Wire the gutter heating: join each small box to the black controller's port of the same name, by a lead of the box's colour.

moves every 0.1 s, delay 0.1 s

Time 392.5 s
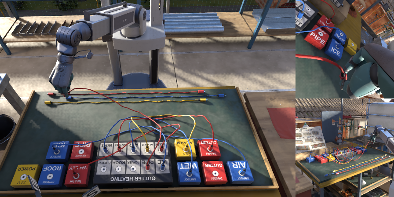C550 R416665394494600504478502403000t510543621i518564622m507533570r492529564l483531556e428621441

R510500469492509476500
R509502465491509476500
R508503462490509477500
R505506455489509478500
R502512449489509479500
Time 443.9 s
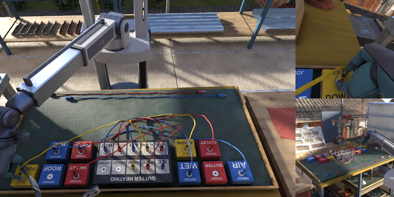C550 R382694321529595493452508412000t515539622i517561622m507532570r492529564l483531557e385647374

R499507500497500499500i506465483r500500499l501500501
R500509501496500502500t505539477i507463481m500500499
R500511501496500503500t505539478l501500500
R500512500497501502500
R500513500498503502500t506540475i507464482
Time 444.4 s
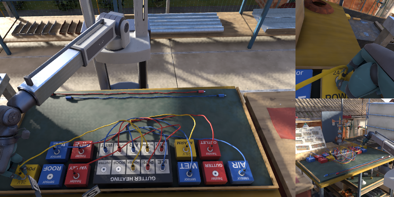C550 R381696321528595486452501412000t516539622i516561622m507532570r492529564l483531557e386651377

R500512500498509502500
R501510500499515501500
R501511499500517501500
R501511499500518501500
R501511499500518500500
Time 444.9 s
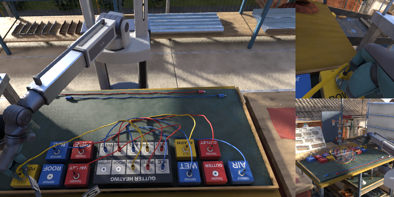C550 R382696321521595476432497427000t515541622i517562622m507533570r492529564l483531557e395653379

R500511499501517500500
R500511499501511501500
hold
R499511499501501500500
hold
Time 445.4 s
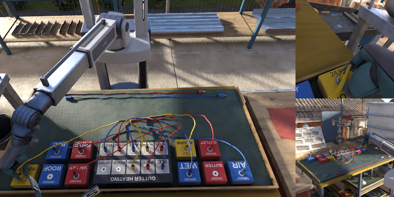C550 R382696321517595473421497439000t513541621i517563622m507533570r492529564l483531557e400653378

R498510499
R499506499
R499502499
R499500499
R499499500
R499499500
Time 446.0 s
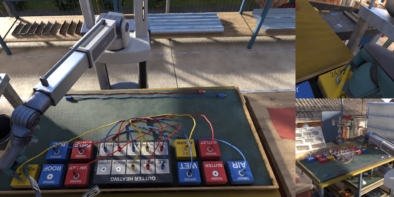C550 R382696321517595474421497439000t512541621i517562622m507533570r492529564l483531557e400652378

hold
hold
Rt504521490i502480493
Rt501500500i501500500r500499500
Rt500499500i501500500r500500499
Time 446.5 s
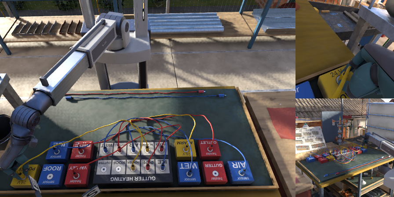C550 R382696321517595474421497439000t512540622i516563622m507533570r492529564l483531557e400652378

R498500500i501500500r500501500
Rt500500499i500501500r500501500
hold
Rt500497499i499505500m500500501l500500501
Rt502493499i499506500m500500503r499500503l500500502
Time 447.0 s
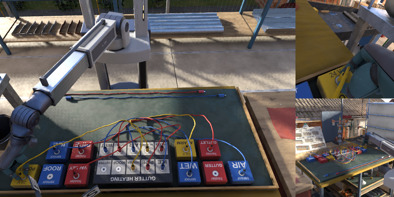C550 R382696321517595474421497439000t512537622i517565623m507532570r493530565l483531557e400652378

Rt503490500m500502511r499501509l500500508
Rt502494501i499502501m500501507r499501509l500500506
Ri499499501m499503510r499501505l500501508
Ri499498500m499502507r500501503
R498494503i500497500m500502507r500501503l500501506
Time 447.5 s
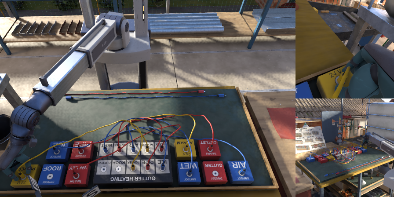C550 R382696321517595474421497439008t514529622i515569623m506535583r491531574l482531566e400652378

R493483509t501500500m500501503
R489473516i500498500m500501502r500500502
R485465521l500501502
R489457524501497500500
R497452525502493501500
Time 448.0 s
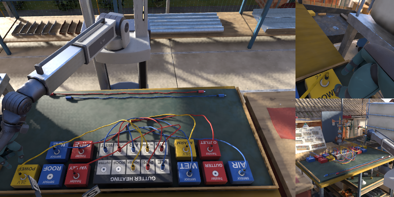C550 R376680330517595474422497438008t515529622i515567623m506536587r492532578l482532570e395638386

R515458520504487503500
R538471511505479505500
R553481505505474506500
R557486504505473506500
R556488505505473506500
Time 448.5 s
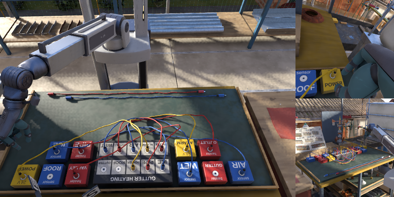C550 R396664338515598488452497413008t515529622i515566623m506536587r492532578l482532570e405623393

R556490506504473507500
R556491507503473507500
R556493508503473507500
R555495508502473507500
R554496509500473508500
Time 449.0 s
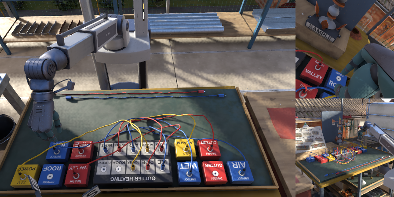C550 R426659343503600499501499400008t515529622i515566623m506536587r492532578l482532570e424617395

R554497510500473508500
R554498511499473507500
R553500512498473507500
R554500513498473507500
R554500513497473506500
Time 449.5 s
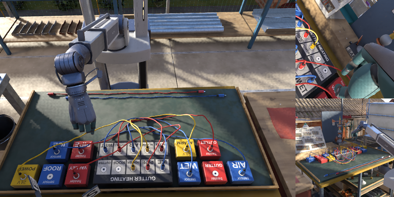C550 R455658350489599493550500413008t515529622i515566623m506536587r492532578l482532570e443616399

R553500513496473506500
R553501514495473506500
R553501515495474505500
R553501517494474504500
R553501518494473503500
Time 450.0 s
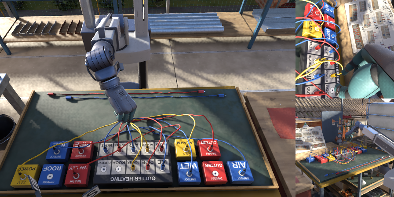C550 R484658359485596477586501448008t515529622i515566623m506536587r492532578l482532570e462617404

R553501518493473503500
R552501519493473502500
R552502520493473501500
R552502521493473501500
R552502522492473500500
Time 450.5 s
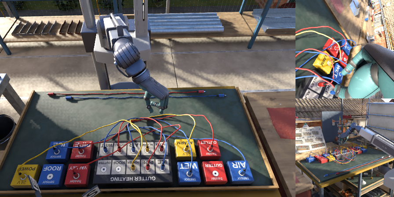C550 R513658370497591458600502497008t515529622i515566623m506536587r492532578l482532570e479618410

R551502524492473499500
R550503525493473498500
R549504526493473497500
R549506527493473497500
R548507528493473496500
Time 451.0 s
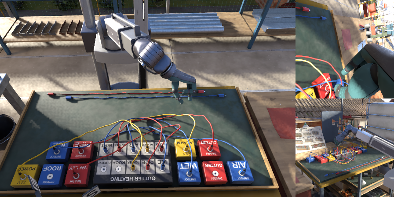C550 R542659384524583450589503546008t515529622i515566623m506536587r492532578l482532570e496622415

R547509530494473495500
R546511531494473494500
R545514532495473494500
R544517533496473494500
R542522534496473493500
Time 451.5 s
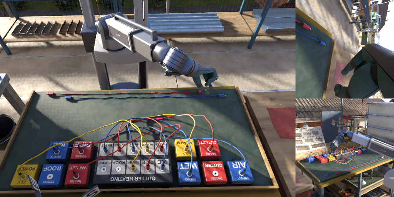C550 R568665403555574461555503584008t515529622i515566623m506536587r492532578l482532570e514630417

R540527535497473492500
R537532535498474493500
R535537534498475493500
R529538529499478493500
R521537522500483495500
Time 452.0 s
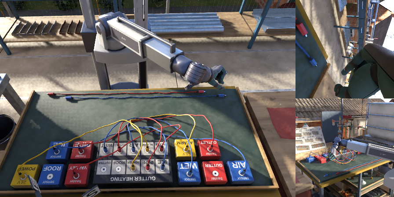C550 R588682423577563489511503599008t515529622i515566623m506536587r492532578l482532570e533649419

R513532514500489497500
R507525508500494498500
R502516503500497499500
R500506500
hold
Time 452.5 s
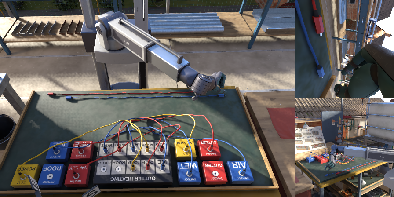C550 R593693428580560498500504600008t515529622i515566623m506536587r492532578l482532570e538659419

hold
hold
hold
R498499499
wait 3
R499512499500499500500
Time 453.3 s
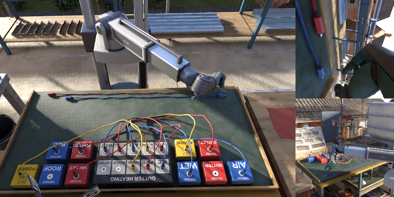C550 R592693428580561498500503600008t515529622i515566623m506536587r492532578l482532570e538659419

R500524499500498501500
R500525499501498501500
R500520500500498500500
R499514500
R499509499
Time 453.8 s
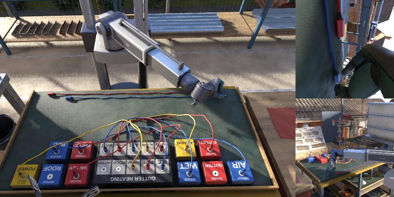C550 R593704428579561501497503600008t515529622i515566623m506536587r492532578l482532570e539669418

R499506499
R499504499
R499503499
hold
hold
Rt500504500i500496500
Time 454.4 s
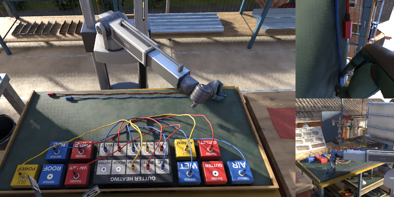C550 R592706428579561501497503600008t515529622i515566623m506536587r492532578l482532570e539670418

Rt501505500i501495499
Rt501505500
Rt501506500
Ri500498500
Rt501506499i500499500
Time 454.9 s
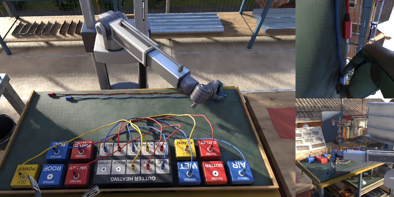C550 R592706428579561501497503600002t514534623i515566623m506536587r492532578l482532570e539670418

Rt501506499i500504500
hold
Rt501505500i500503500
hold
R500502500t501505500
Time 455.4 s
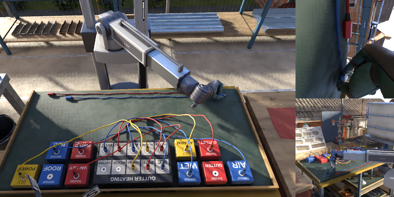C550 R592706428579561501497503600000t514538623i515568623m506537587r492532578l482532570e539670418

Rt501503499i500501500
Rt503515493i502488498m500499498r500499498l501500499
Rt505527485i505474492m500498496r500499496l501499496
Rt506534479i506464486m500498496
Rt505531481i506465486m500498496r500499496l502499496
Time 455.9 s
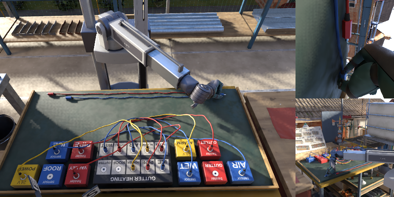C550 R593706428579561501497503600000t516543621i517566623m506537585r492531575l482531567e539670418

Rm500498496r500499496l502500496
R499503498m500498496r500499496l501500496
Rm500498496r500499496l501499496
Rm501498496r500499496l500499496
R499503498m501499496r500499496l500500496
Rm500499496r500499496
Rt504529482m500499496r500499496l500501498
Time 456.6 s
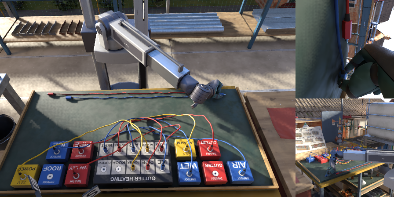C550 R593706428579561501496503600000t515543621i515565622m506536580r492528567l483531558e539671418

hold
Rm500499496r500500497
hold
Rm500499496r500501498
Rt504529483m500499496r500501498
R499502498
R499501498m500499497l501500500
R499500498
R499499498i506465486m500499497
R499497498
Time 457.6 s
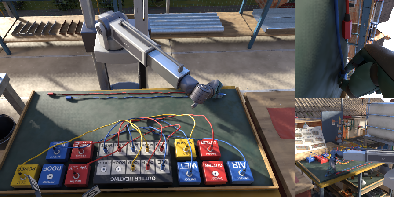C550 R592706428579561501497503600000t515543621i515565622m506534573r492529564l483531557e539670418

R499495498500500500500
R499492499t503523488i504473491m501499498r499500498
R498489500t501515493i501483495l500500499
R497486500t501512495i503486497m500499498
R497488499t501513494
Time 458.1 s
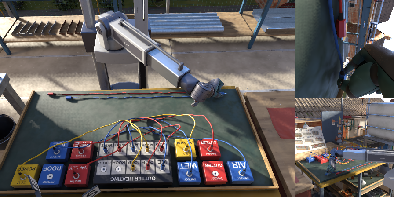C550 R592702428579561501497503600000t515541622i515564622m507533570r492529564l483531556e539666418

Rl501500501
R499499499
Rt501516494i501484496
hold
R496493497500501500500
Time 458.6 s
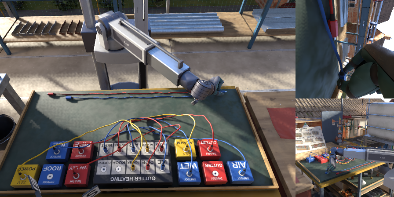C550 R592700428579561501497503600000t515540622i516564623m507533570r492529563l483531556e539665418

R492481494500503501500
R490470487500507502500
R490464477500512503500
R490461466501517505500t502519492i503483496
R489460457502521507500
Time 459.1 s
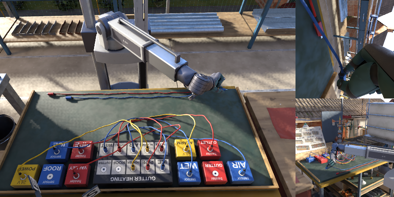C550 R588687420576565490510503599000t515540622i515564622m507533570r492529563l483531556e533650415

R486462453503524508500t502522490i503479494
R482465451503526508500t503527486i503477492
R478469451503527508500t504530484i504473490
R474474452504527508500t505533481i506470488
R471478454506527507500t505535479i506466485
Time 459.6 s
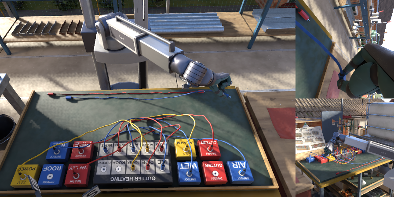C550 R578668393553577463554503584000t514540622i516563622m507533570r492529563l483531556e524630405

R468482455506528507500
R465486458507528506500t506535479
R463489461508527506500
R461492463508526505500
R460494466509526504500
